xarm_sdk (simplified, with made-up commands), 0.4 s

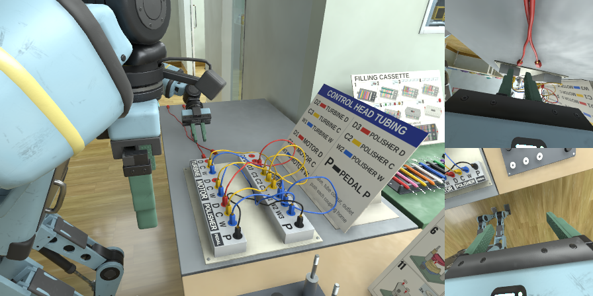R 299 -381 311, 0 0 -100, 0 -100 0, 110. L 458 270 53, 2 -82 -57, 100 2 0, 23. Base. Camera 326 -694 525, 20 86 -47, 98 -22 1
right.set_servo_cartesian([299.1, -381.5, 311.1, -179.9, -0.1, 0.0])
right.set_gripper_position(850)
left.set_servo_cartesian([458.4, 269.7, 53.1, -179.8, 55.0, 91.4])
left.set_gripper_position(181)
base.move(0.0, 0.0, 0.0)

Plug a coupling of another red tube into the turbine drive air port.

right.set_servo_cartesian([299.1, -381.5, 310.9, -179.9, -0.1, 0.0])
left.set_servo_cartesian([460.8, 239.9, 40.6, -179.5, 54.9, 92.0])
base.move(0.1, 0.3, 0.0)
